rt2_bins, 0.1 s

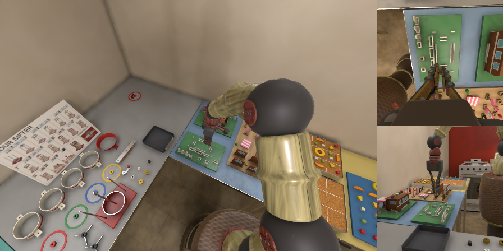R 525 190 136, 0 0 -100, 97 -24 0, 6. Base. Camera 49 209 935, 57 12 -81, 21 -98 0

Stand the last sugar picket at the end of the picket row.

0 118 143 123 128 128 128 241 128 128 128
